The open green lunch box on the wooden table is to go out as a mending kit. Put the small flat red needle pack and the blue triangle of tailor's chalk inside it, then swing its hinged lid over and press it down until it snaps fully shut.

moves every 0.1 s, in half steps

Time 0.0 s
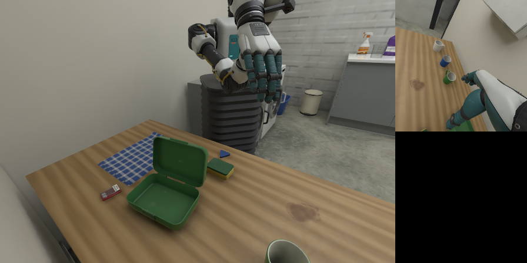C529 R536529352500600500514500401096t515488623i521606624m504606625r487607622l472604602e535539427

R503496503
Rm500498500
Ri498500500m500481499r500489501l500498501
Ri496500500m500456485r500458494l502476507
Ri495500500m502445462r502437467l506446496
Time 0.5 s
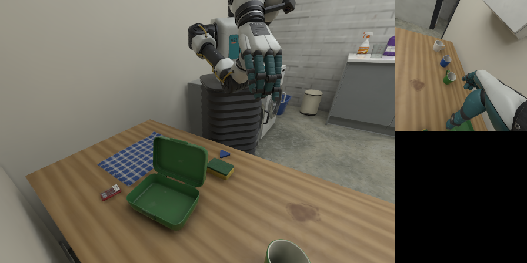C529 R536529352500600500514500401086t515488623i518605624m504572617r487577620l473589608e535539427

Rm502459456r503450448l507439468
Ri498500500m502483469r502477457l505462455
Rl501489465
Rm500499494l500500486
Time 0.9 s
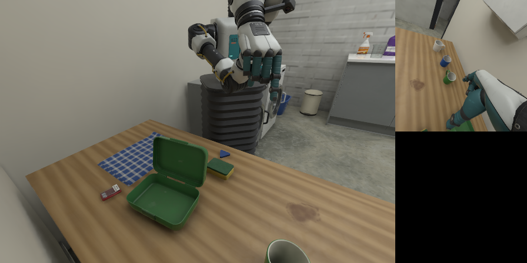C529 R536529352500600500514500401072t515488623i516605624m506544578r490539571l478538564e535539427

R501498502t500501500i500499500m500500496r500501495l500501494
R491498492495504504500t500512501i500489501
R476498476487512506500t500514501i500488501
R459498460476520511500t500515501i500485501
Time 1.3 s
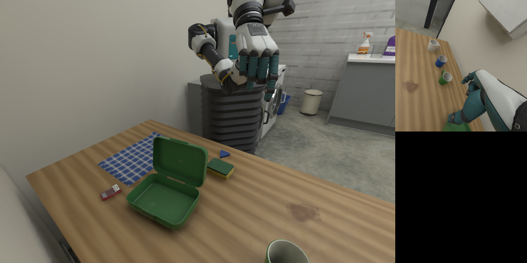C529 R532529348497600494508495400054t515500624i516594625m506544575r490540566l478539560e535540427

R443498446465526514500t500512500i500488500
R435494441455528517500t500512500i500487500m500500498r500500499l501500499
R434492442451526516500t500505500i500496500m500500499r500500499
R434490450447522517500t500514499i500487499m500500499r500500499
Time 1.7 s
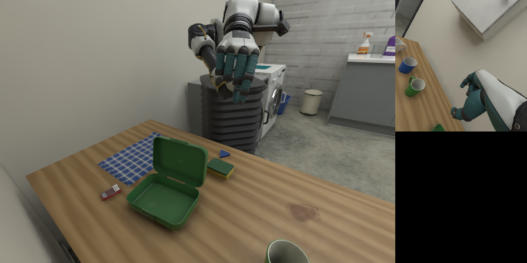C529 R518528335483592466492464407036t515512624i516581625m506544573r490540566l479539559e531546429

R436490458444516516500t500499500i500502500m500500501r500500501
R435490471442510515500r500500501
R432490482441506513500
R430492495441500513500
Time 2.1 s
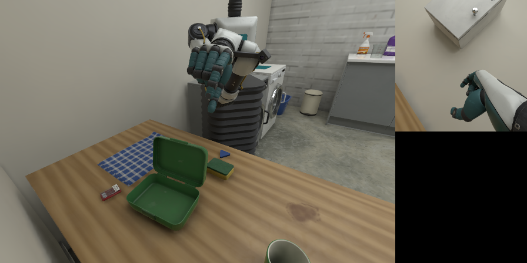C529 R503526327471570434492430429037t515511624i516583625m506544574r490540566l479539559e523558435

R427492508441494513500
R431492520446488513500
R435492527454482515500
R448494527465480514500
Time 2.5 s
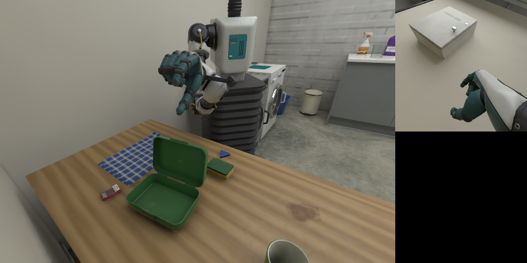C529 R489524330473540412505410458038t515511624i516583625m506544574r490540566l479539559e503571446

R463496523477482513500
R482498516486488510500
R494496508
hold
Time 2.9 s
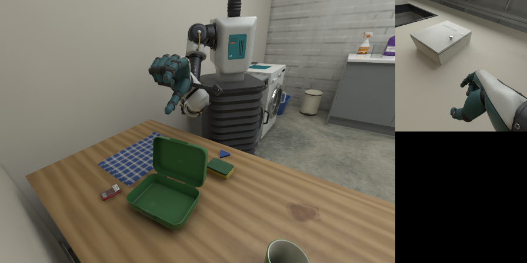C529 R485524332477530407513407466038t515511624i516583625m506544574r490540566l479539559e490574451

hold
hold
hold
R501492504
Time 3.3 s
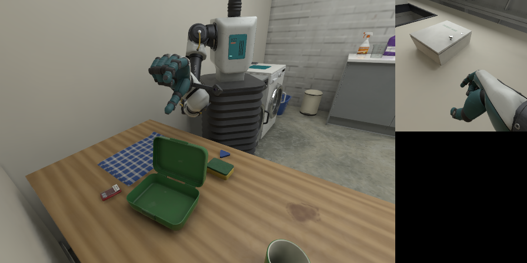C529 R485524332477530408513407466038t515511624i516583625m506544574r490540566l479539559e490574451

R502490506
hold
hold
R503496503
hold
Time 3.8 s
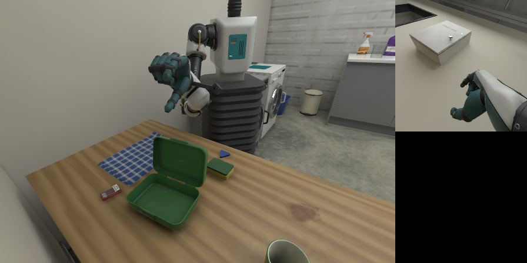C529 R485523333477530408513407466038t515511624i516583625m506544574r490540566l479539559e490574451

R503496503500498500500
R499496502499498502500
R488496503497496505500
R479500506495494510500
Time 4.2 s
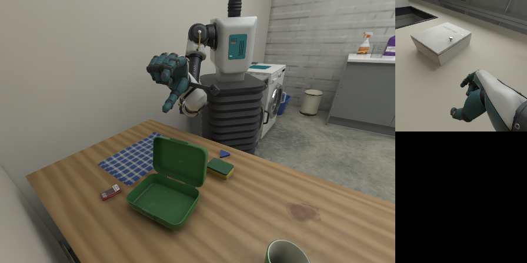C529 R484523333479529407516407468038t515511624i516583625m506544574r490540566l479539559e488574452

R473502508494488514500
R470506511497484518500
R470508513499480519500e413480523
R475514513504480520500e412476525
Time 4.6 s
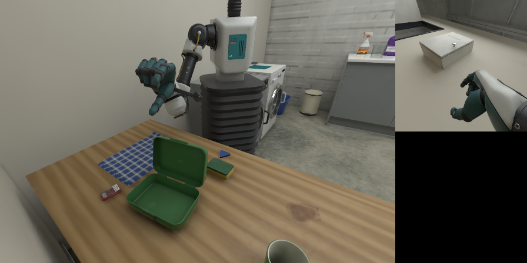C529 R477525335486525404531409472038t515511624i516583625m506544574r490540566l479539559e472572456

R479516514505480519500
R483516513509482516500
R489512512508486512500
R494506508506492507500
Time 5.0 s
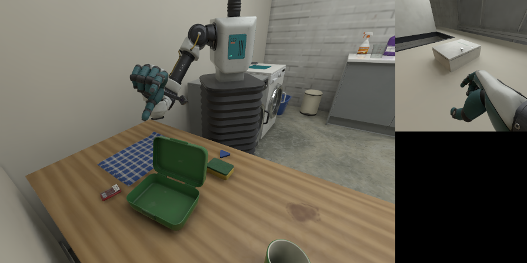C529 R474530337494529404544415472038t515511624i516583625m506544574r490540566l479539559e458566460

R499500504
hold
hold
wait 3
R504494501
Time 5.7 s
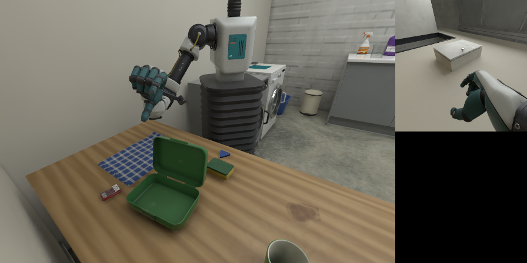C529 R473530337495530405544415471038t515511624i516583625m506544574r490540566l479539559e457565461

hold
hold
hold
R490508503507494509500
R474524505514490519500
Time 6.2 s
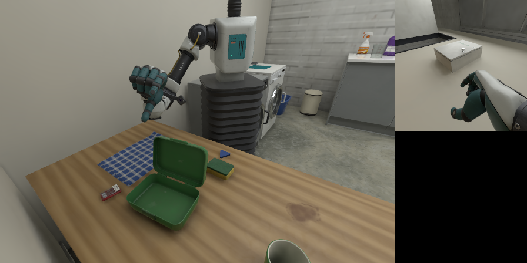C529 R473531337496531405546416471038t515511624i516583625m506544574r490540566l479539559e455564461

R452544507524488526500
R434560508534488530500
R422570510540490530500
R416574513541494528500
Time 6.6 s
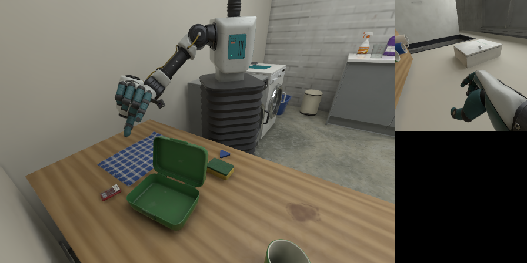C529 R460544338495550414564435459038t515511624i516583625m506544574r490540566l479539559e442554464

R416576520543500525500
R417574524543504521500
R417572530542506517500
R417570536542508515500
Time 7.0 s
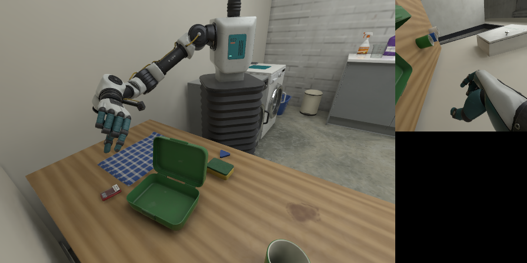C529 R441562343484572433571461442038t515511624i516583625m506544574r490540566l479539559e435545465

R420572541542510515500
R423570545543512513500
R432562546540512509500
R442552546534512509500
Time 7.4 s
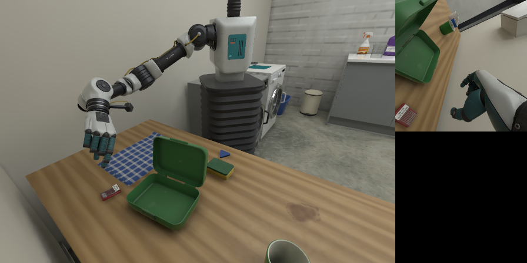C529 R424578353473587458569487429038t515511624i516583625m506544574r490540566l479539559e433541465

R458542541527510507500
R468530532520508505500
R485512519511504501500
hold
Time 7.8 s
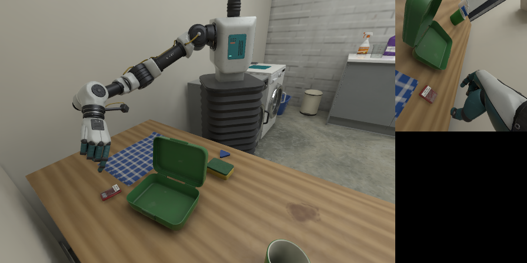C529 R417585360469591473565500424038t515511624i516583625m506544574r490540566l479539559e432540465

hold
hold
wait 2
R502498499
hold
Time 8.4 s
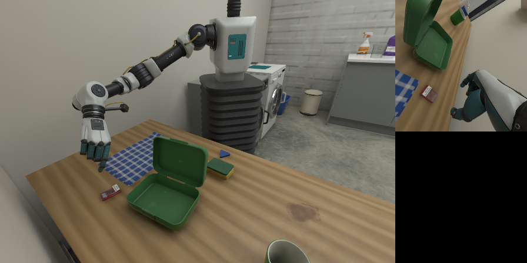C529 R417585360469591473565500424038t515511624i516583625m506544574r490540566l479539559e432540465

hold
hold
R503496503
R503506503e501510498
R502524501e501526496
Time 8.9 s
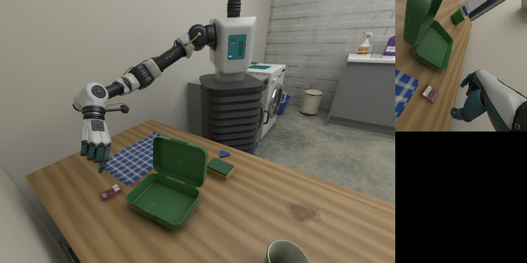C529 R417587360469591473565500424038t515511624i516583625m506544574r490540566l479539559e432541465

R502544501502500501500e501542496
R502552501e499548496
R501546502e498546499
R501540502e496542499
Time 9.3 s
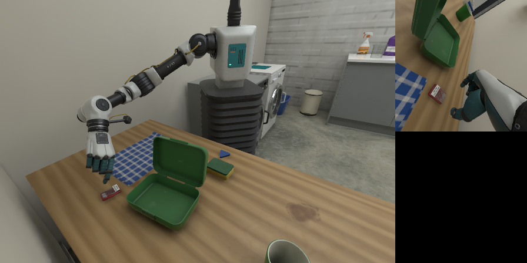C529 R417598360468591474565501424038t515511624i516583625m506544574r490540566l479539559e432550465

R502534501e494538500
R502524501e490534501
R502508501498500499500e490518503
hold
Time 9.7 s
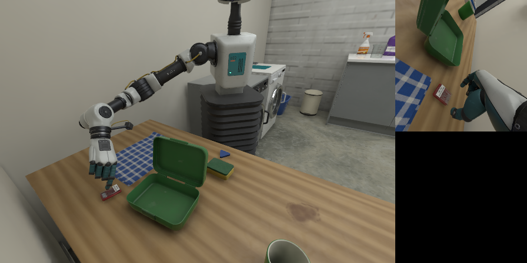C529 R417603360469591474565500424038t515511624i516583625m506544574r490540566l479539559e430556465

hold
hold
hold
R505518505
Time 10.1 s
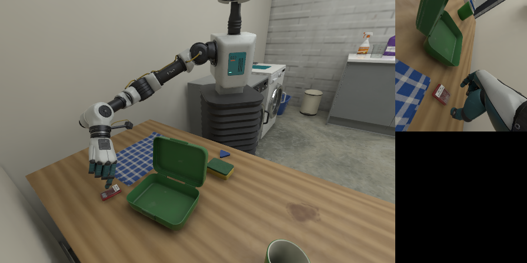C529 R417603360469591473565500424038t515511624i516583625m506544574r490540566l479539559e430556465

R509538508
R507550509
R506548507
R504540505499502498500
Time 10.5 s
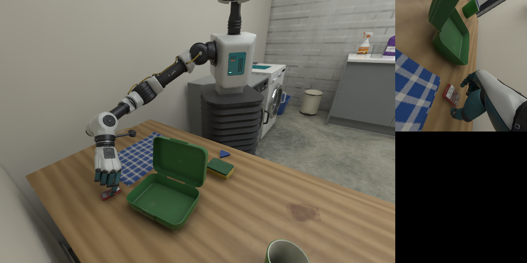C529 R418614361469591473565500424038t515511624i516583625m506544574r490540566l479539559e432560466

R503532503
R502514501
hold
hold
Rt500506500i500495500
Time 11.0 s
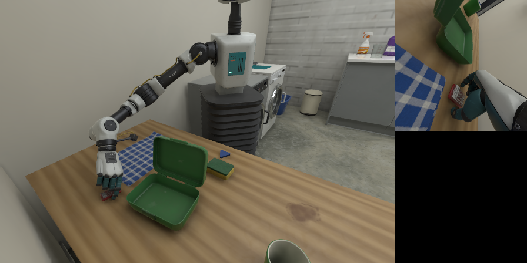C529 R418617361470592474564499423038t515511624i516583625m506544574r490540566l479539559e434563465

hold
Ri500495500
Rt500504500i500495500
Rt500503500i500495500
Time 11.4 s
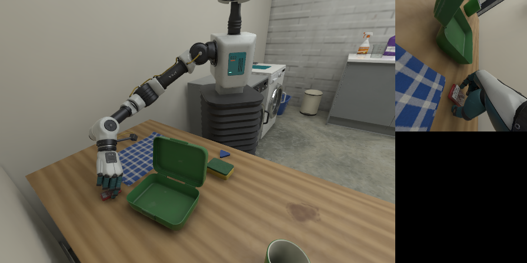C529 R418617361470592474564499423029t515517624i516577625m506544574r490540566l479539559e434563465

Rt500503500i500495500
Rt500504500i500496500
Rt500504500i500496500
Rt499504500i499496500
Rt500502500i500498500
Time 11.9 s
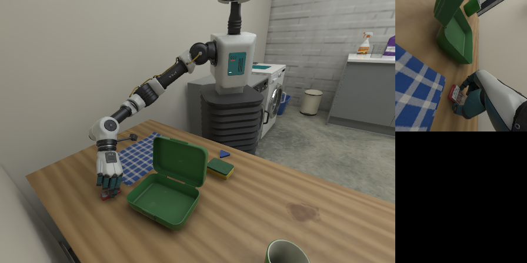C529 R418617361470592474564499423022t515521625i515572626m506544574r490540566l479539559e434563465

Rt500506499i500494499m500500498r500500498l500500499
Rt501510498i501489498m500500497r500500497l500500497
Rt501511498m500500497
Rt501512497i501487497m500500497r500500497l501501497
Rm500500497r500500497
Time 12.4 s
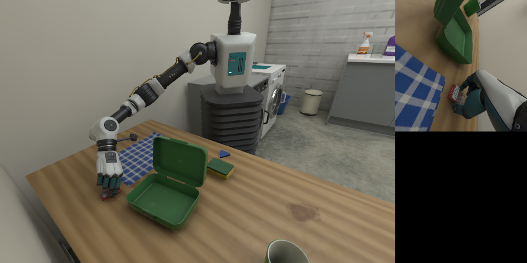C529 R418617361470592474564499423020t515522624i515571625m506544571r490540563l479539556e434563465

Rm500500497l501501498
Rt501512498m500500497r500500497l500500498
hold
Rm500500497r500501497l500500498
R501496502
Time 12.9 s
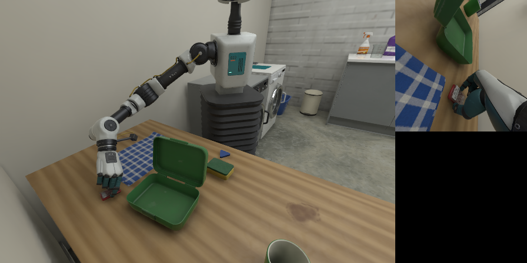C529 R418617361470592474564499423020t515522624i514570625m506544566r490540559l479540553e434563465

R499496502m500500497r500501498l500501498
hold
hold
Rt500512498m500501499r499501499l500501499
hold
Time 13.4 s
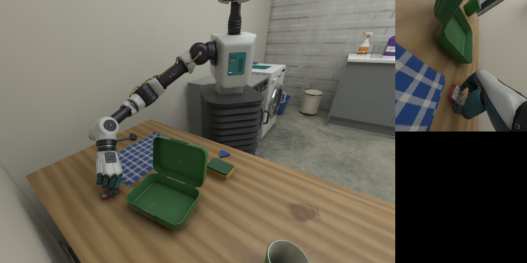C529 R418617361470592474564499423020t515522624i514570625m506544563r490541557l478541551e434563465

R503490503
R503476503r500502499
R502458501
R502442501
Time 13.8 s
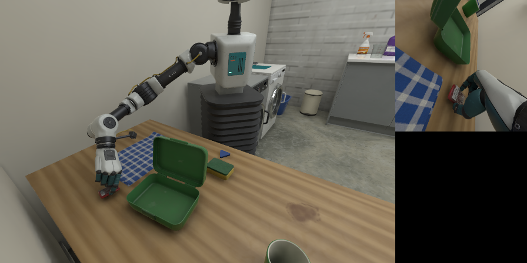C529 R418613361469591474564499423021t515522624i514570625m506545563r490543556l478542551e432561466

R506428500501496502500
R514410498501488504500
R530420489501476504500
R550450479501460504500
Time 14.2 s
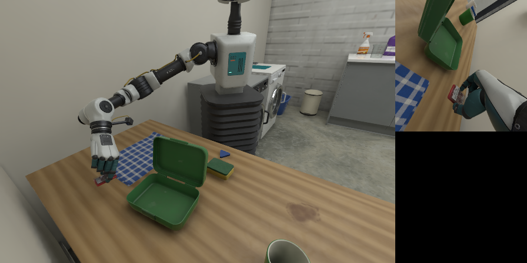C529 R421597360470591471571501429021t514522624i514570625m506545563r490543556l478542550e429554465

R567478473501450504500
R575492470499448504500
R579496471497450503500
R582496473494452502500
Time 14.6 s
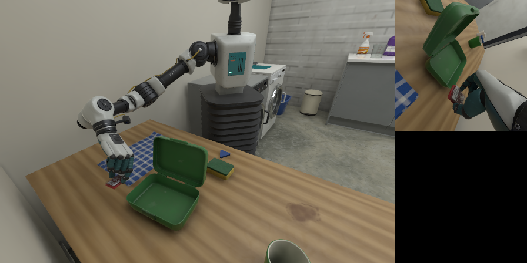C529 R436595353480590461591503459021t514522624i514570625m506545563r490543556l478542550e437560453

R584494472494452500500
R587494471492452500500
R592496472489450499500
R593498476487450498500
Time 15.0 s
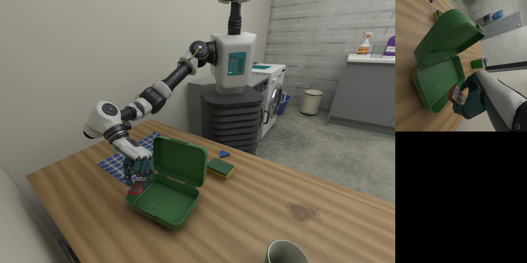C529 R454595346495587452600502493021t514522624i514570625m506545563r490543556l478542550e448563442

R591500478486452496500
R586506482486456496500
R565514488489466497500
R541524492493480498500
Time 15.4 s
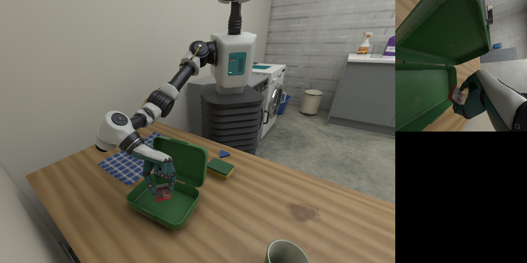C529 R472597341514582445597500524021t514522624i514570625m506545563r490543556l478542550e458564433

R522522498496490499500
R509512502
R503500503
hold
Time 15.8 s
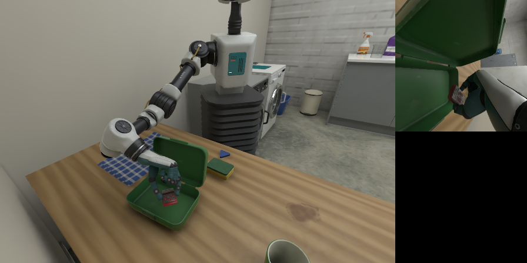C529 R475600341517581444596500529021t514522624i514570625m506545563r490543556l478542550e460565432

hold
hold
R501518504500498500500
R502540506
R502556506
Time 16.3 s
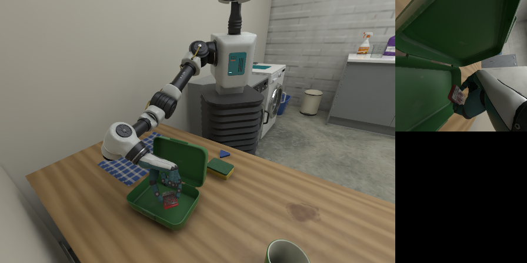C529 R475605341517581444596500529021t514522624i514570625m506545563r490543556l478542550e461565432

R501558504
R501550504
R501534504t500509498i502491498
R501516504t500503500i501497500
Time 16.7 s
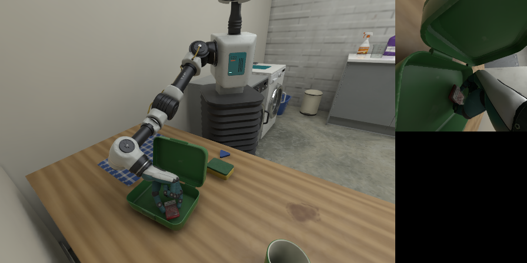C529 R475616341517581444596500530021t514522624i515570625m506545563r490543556l478542550e463566431

Rt500499500i500501500
Rt501497500i500503500
R502500501t501495500i500505500
R502498501t501493500i500507500m500499505r500498504l500498504
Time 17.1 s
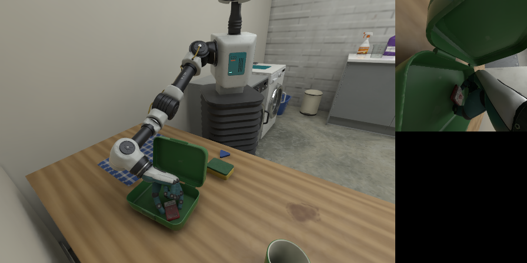C529 R475617341517581444596500530026t514519624i514574625m506545563r490543556l478542550e463566431

Ri500508500m500499506l500499503
Rt502495500i501506500m500500506r500498507l501498506
Rt502497500i501504500m500500506r500500504l501499503
Rm500500505r500500504l500500502
